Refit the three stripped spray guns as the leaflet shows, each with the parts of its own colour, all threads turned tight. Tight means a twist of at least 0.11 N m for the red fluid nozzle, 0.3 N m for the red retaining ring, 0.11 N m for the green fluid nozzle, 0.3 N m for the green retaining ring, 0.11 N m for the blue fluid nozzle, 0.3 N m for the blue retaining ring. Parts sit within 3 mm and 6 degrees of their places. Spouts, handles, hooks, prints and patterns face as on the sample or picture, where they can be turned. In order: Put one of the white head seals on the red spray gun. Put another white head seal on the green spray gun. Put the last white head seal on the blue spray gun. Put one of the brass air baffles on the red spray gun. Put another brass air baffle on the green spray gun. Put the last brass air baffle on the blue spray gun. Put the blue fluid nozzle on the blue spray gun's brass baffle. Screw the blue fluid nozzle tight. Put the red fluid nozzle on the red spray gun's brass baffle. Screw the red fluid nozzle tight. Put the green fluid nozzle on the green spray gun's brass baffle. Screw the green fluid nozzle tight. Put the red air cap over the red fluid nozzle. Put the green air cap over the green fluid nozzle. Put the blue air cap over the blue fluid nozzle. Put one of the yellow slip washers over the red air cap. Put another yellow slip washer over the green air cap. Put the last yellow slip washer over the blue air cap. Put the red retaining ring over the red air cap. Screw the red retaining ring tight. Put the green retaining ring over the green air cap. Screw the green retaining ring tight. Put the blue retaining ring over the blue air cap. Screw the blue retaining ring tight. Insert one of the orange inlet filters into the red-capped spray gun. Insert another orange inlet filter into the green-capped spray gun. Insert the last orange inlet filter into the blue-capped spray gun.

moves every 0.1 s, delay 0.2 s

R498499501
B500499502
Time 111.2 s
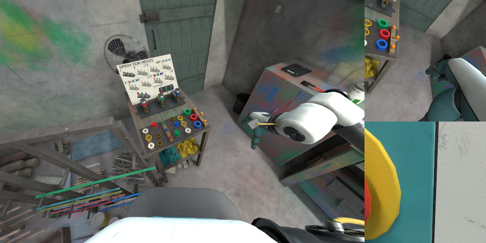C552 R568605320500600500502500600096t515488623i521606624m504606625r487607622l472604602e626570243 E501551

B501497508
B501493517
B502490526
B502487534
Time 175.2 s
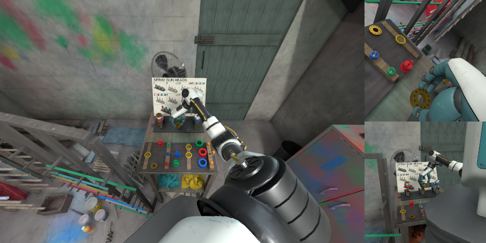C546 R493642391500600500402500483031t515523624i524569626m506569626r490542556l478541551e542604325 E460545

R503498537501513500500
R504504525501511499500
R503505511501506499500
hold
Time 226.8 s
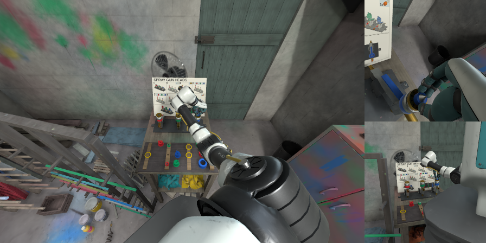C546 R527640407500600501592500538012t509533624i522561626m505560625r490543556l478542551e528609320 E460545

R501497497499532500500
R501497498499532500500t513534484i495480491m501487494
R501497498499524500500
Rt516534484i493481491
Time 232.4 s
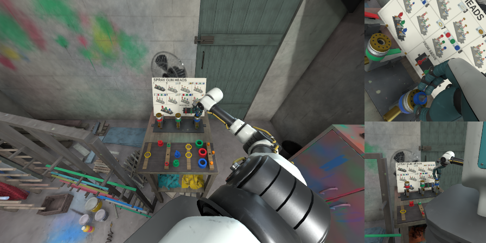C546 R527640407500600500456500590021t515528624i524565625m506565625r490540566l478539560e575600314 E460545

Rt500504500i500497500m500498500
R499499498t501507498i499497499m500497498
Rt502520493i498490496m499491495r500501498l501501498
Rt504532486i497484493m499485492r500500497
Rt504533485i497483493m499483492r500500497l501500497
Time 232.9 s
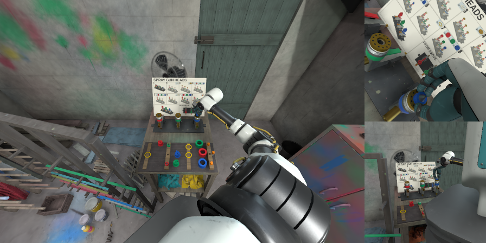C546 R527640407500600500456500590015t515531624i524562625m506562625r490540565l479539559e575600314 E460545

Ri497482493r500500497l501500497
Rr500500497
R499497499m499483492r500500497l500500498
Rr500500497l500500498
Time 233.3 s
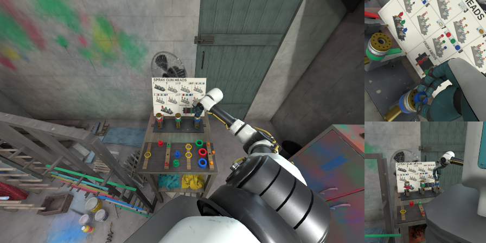C546 R527640407500600500456500590014t515533624i524561625m506561625r490540561l479539556e575600314 E460545

hold
R499498499t504530487i497485494m501485493r500501497l500501498
Rt503523491i498489496m501488495l500501498
R499498499500505500500
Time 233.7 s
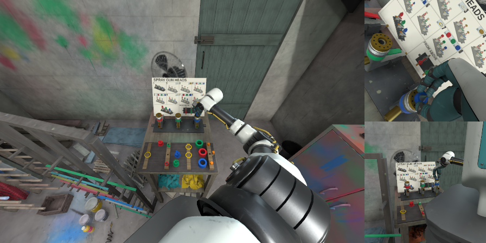C546 R527640407500600500456500590013t514533624i524560625m505561625r491540558l479540553e575600314 E460545

R499498499500514500500i498488496m500488495r499501499l500501499
R499498499500521500500
R499498499500524500500
R499498499500525500500t505523491r500502499l500501499
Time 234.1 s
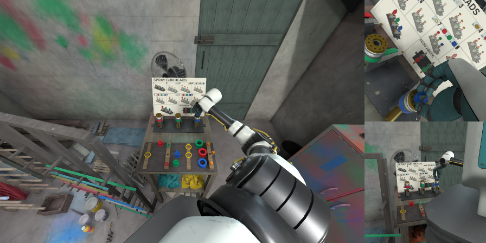C546 R527640407500600500470500595013t513533624i524560625m506562625r490542556l478541551e572603313 E460545

R500498499500525500500t507526489i497488495m499485493
R500498499500525500500t509530487i497486495m499483492
R501497499500525500500t511532485i496485494m499481491
R501497499500525499500
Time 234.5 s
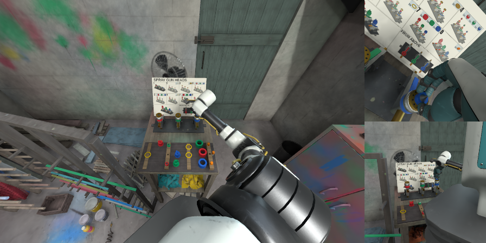C546 R526640407499600500502500600012t510533623i524559625m506562625r490543556l478542551e564609312 E460545

R501497499500525499500t512532485
R501497499500525499500
R501497498500525500500
R501497498500525500500
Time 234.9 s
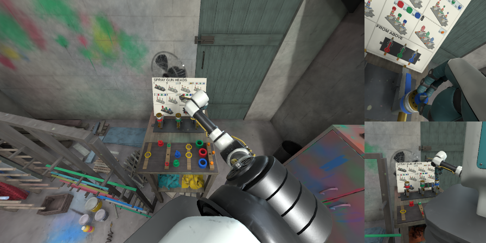C546 R527640407500600500535500594012t510533623i523559625m505562625r490543556l478542551e553614313 E460545

R501498498500525500500t513533484i498484493
R501497498500525499500
R501497498500526499500
R501497498500525499500
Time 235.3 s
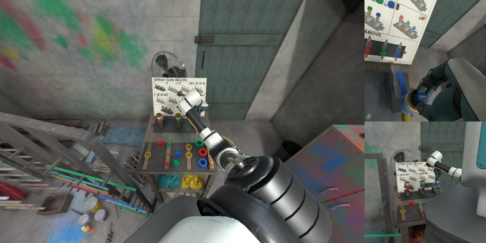C546 R527640407500600500564500577012t511533623i525559625m505561625r490543556l478542551e541614315 E460545

R501497499500525500500
R501497499500525500500t513532485i495483493
R501497499500525500500
R501497498500522500500t514533484
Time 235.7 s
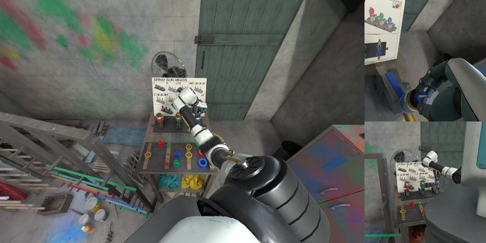C546 R527640407500600500585500552011t511534623i526559625m505561625r490543556l478542551e531611319 E460545

R500497498500516500500
R501497498500511500500
R501497498500509500500
R501497498500508500500t515533484i494482492
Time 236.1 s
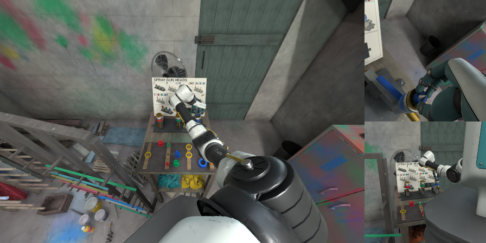C546 R527640407500600500595500531011t511534623i526559625m505561625r490543556l478542551e525607322 E460545

R501498498500508500500
R501498498500509500500
R500498498500509500500
R500498498500509500500t517533483i496482492m500484491
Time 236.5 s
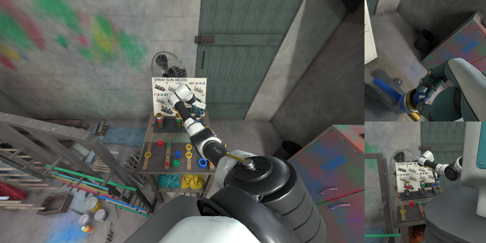C546 R527640407500600500598500521011t510533623i524559625m505560625r490543556l478542551e523605324 E460545

R500498498500499500500
Rt519533483
hold
Ri495481491
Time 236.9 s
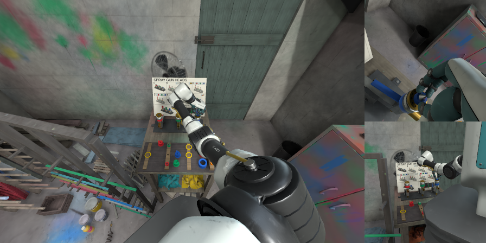C546 R527640407500600500598500519011t511534623i525559625m505560625r490543556l478542551e522604324 E460545

hold
Rt514526490i496485494m500487494
Rt506509497i498495498m500496498
Rt500499500i500501500m500501500
Rt500497500i500503500m500503500
Rt501496500i500505500m500505500
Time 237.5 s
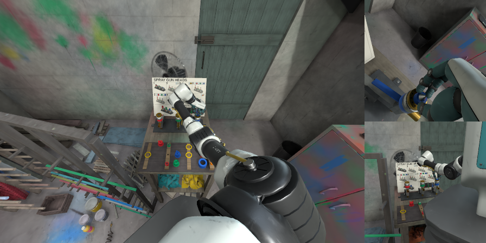C546 R527640407500600500598500519013t510533623i525560625m505560625r490543556l478542551e522604325 E460545

Rt504493500i500508500m501509500r500498504l500498504
Rt505493500i499507500m501506500l500499503
Rt503496501i499503500r500498507l501498506
Rt501499501r500500504l500500503
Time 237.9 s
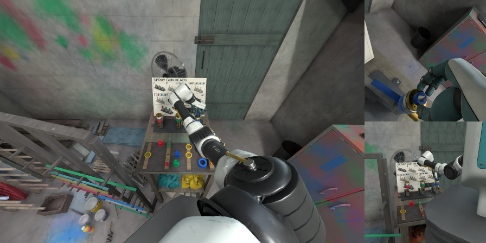C546 R527640407500600500598500519026t512526623i525567625m505568625r490542558l478541553e522604325 E460545

Rr500500504l500500503
Rt501501500l500500502
Rr500500502
hold
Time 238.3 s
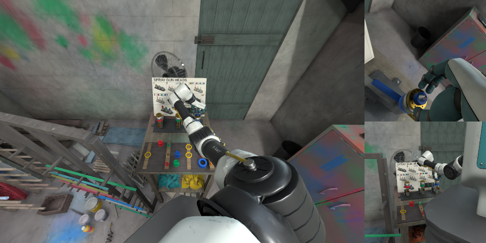C546 R527640407500600500598500519030t515524624i524569625m506569625r490541565l478540558e522604325 E460545

Rr500499501l501500501
R500492498r500499501
R500481498
R500472498l500499501
R500469498
R500475499
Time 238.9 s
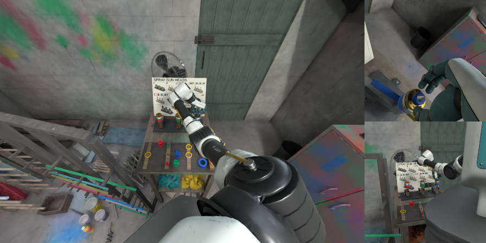C546 R527636407500600500598500519029t515524624i524569625m506569625r490540566l479540559e522603325 E460545

R500485499
hold
hold
hold
